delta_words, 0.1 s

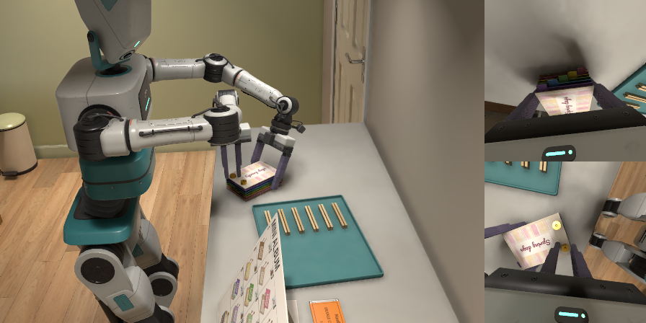R -81 876 1498, 0 100 0, -99 0 -15, 29. L 18 924 1535, -35 90 -26, 60 0 -80, 111. Base. Camera 1761, -3 49 87, 100 6 0

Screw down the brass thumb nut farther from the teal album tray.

R right 0 ccw 9 B500500500
